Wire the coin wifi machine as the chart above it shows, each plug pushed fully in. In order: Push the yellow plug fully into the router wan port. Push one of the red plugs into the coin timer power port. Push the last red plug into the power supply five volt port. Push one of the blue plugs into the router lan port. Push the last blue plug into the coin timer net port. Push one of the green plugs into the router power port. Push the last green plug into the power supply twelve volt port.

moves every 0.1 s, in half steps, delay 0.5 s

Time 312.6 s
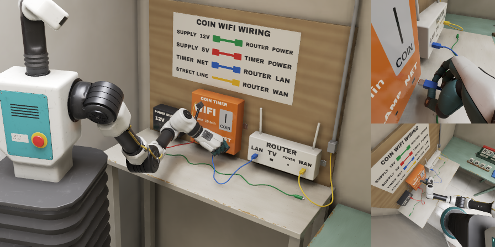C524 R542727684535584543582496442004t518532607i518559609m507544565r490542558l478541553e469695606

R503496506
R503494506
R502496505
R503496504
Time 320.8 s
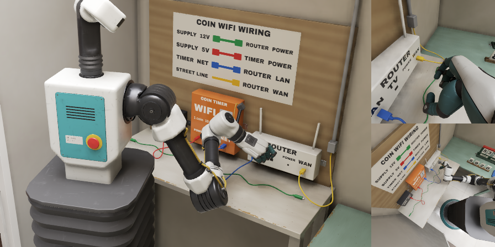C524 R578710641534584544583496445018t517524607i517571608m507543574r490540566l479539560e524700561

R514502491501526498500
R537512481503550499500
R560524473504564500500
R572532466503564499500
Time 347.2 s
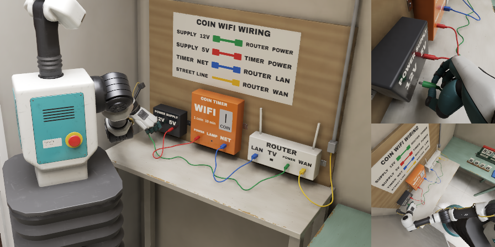C524 R472727733523584549579513440002t518534606i519557608m506545565r490542557l478542552e444685645

R503494505
R503496505
Rt501502499
R503496501i501495498m500500499
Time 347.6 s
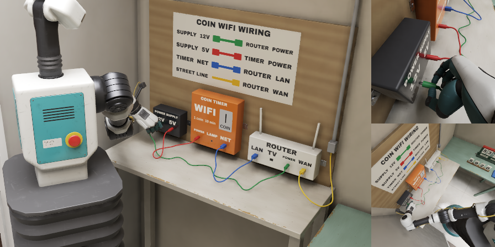C524 R473727734524584549579513440002t518534606i519557608m506545565r490542557l478542552e444683646

Rt501503498i501494497r500500499l500500499
Rt501504498i501493497
Rt501505498m500500499r500501499
Rt502512494i502486492m500500501r500500501l501500500
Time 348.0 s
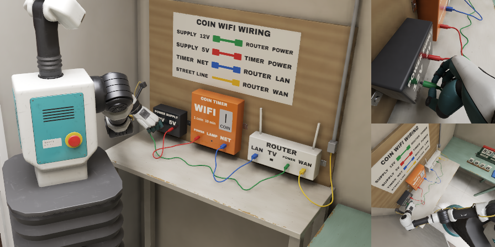C524 R473727735524584549579513440001t517534606i519557608m506545565r490542557l478542552e444682648

R500494500t503521486i504479484m500500501l501500501
Rt504526482i505475480m501500500
Ri505475479m500500499r500501499l500500499
R501494502t505527481i506473479
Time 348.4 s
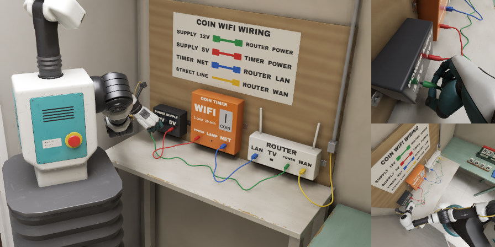C524 R473727735524584549579513440001t517534606i519557608m506545564r490543556l478542551e444682648

R502496504i507473478m500500499
R504494507r500500499
R505494509
R506492511
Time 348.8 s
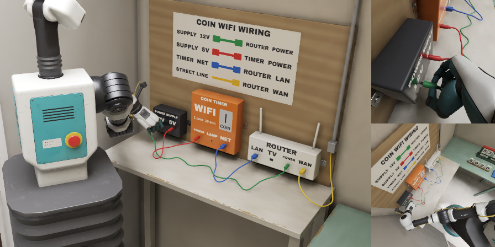C524 R473727735524584549579513440001t517535606i519557608m507545564r490542558l479542552e444682648

R507492512
R507492514
R507492514
R507490517
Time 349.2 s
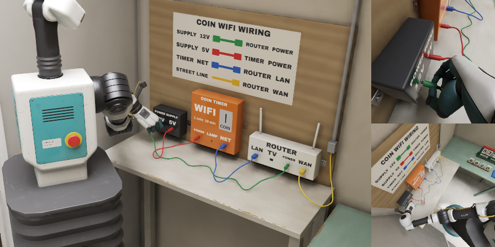C524 R473727736524584549579513440000t517536606i518557609m507545563r490543556l478542551e443681648

R509490520
R508492519
R506492520
R507492521
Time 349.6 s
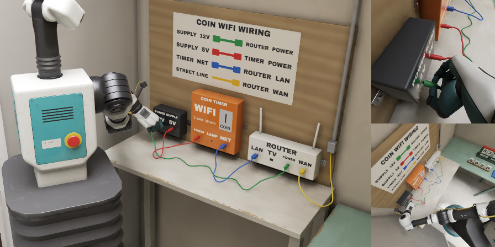C524 R473727737524584549578513439000t516536605i518557609m507545563r490543556l478542551e443679650

hold
R508492519
hold
hold
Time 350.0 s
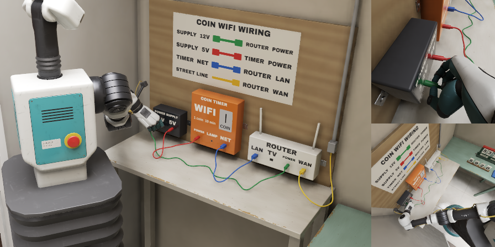C524 R474727738524584549578513439000t516537605i518558609m507545563r490543556l478542551e443677651

R506494511
R506494503
R504496495
R503496492
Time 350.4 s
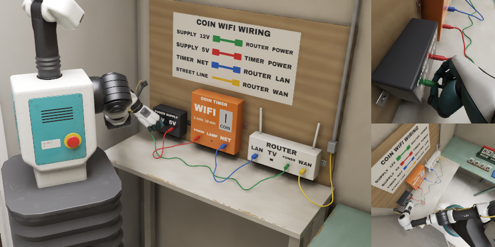C524 R474727738524584549578513439000t515538604i518560608m507545563r490543556l478542551e442676652

R502496490
hold
hold
R501496493
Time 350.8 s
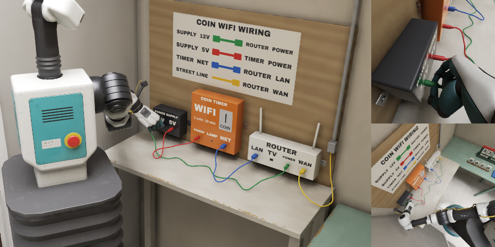C524 R474727738523584549578514439000t515538604i518559609m507545563r490543556l478542551e443677651

hold
hold
Rt502514492i503484491
R503496494t500500499i500499500
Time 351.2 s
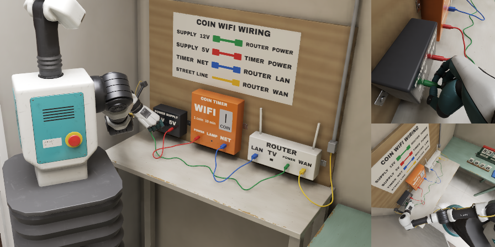C524 R474727737523584549579514440000t517537605i518558609m507545563r490543556l478542551e444680649

Rt500498500i500503500
Rt500497500i499505500
R498494496t500491500i498510499m500499503r500499502l500499501
R497486495t500487500i498511499m500500506r500497503l501497503
R494474489t500490500i499507499m500499507r500498506l501498505
R491464482t501497500m499500506r500499504
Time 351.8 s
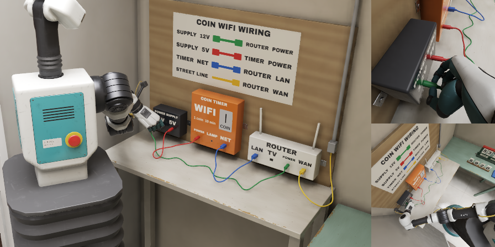C524 R474727737523584549579513440001t516535606i519558609m507545563r490543556l478542551e444680649

R486460465497492499500m499500505l500500502
R483460446495482498500r500500502l500500502
R482462432494478497500m500500502
R484470418493472495500r500500502
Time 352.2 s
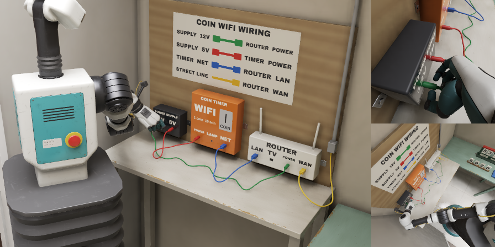C524 R474726737524584549579513440014t516526606i517568608m507544566r490541558l478540552e444680649

R483486400490468494500r500500502l501500502
R485502386488464495500r500500502
R486510379488466495500r500500502l500500502
R487516378490466494500
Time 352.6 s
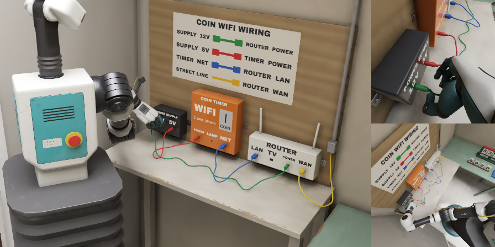C524 R471719729520585549583512446019t517523606i517570608m506544574r490540563l478539557e447691639

R487524378490468494500
R490522396491472496500
R494514433494480497500
R497508465496486497500
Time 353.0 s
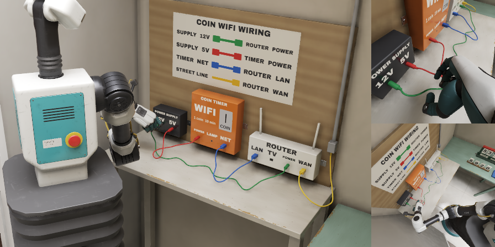C524 R469717712513587547593506463019t517523606i517571608m506544574r490540565l479539559e451701624

R498506483
R497502490
R497498495500500500500
hold
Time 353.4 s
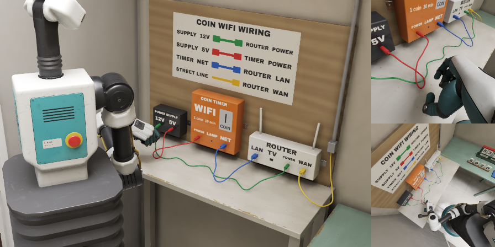C524 R466721688506590543599501484019t517523606i517571608m506544574r490540566l478539560e455709600

hold
hold
R498498501
hold
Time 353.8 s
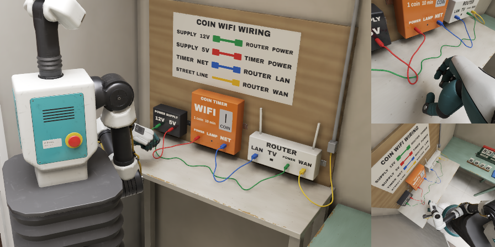C524 R466723682504590542600500490019t517523606i517571608m506544574r490540566l478539560e456710593

hold
hold
hold
hold
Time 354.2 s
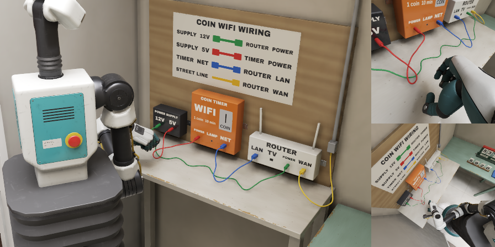C524 R466723682504590542600500490019t517523606i517571608m506544574r490540566l478539560e456710593

hold
hold
hold
hold
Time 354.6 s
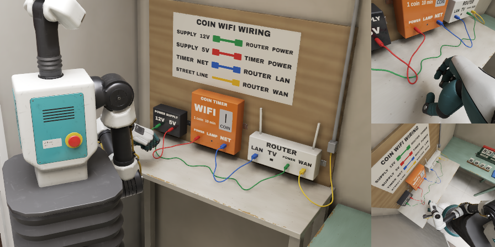C524 R466723682504591542600500490019t517523606i517571608m506544574r490540566l478539560e456710593

done
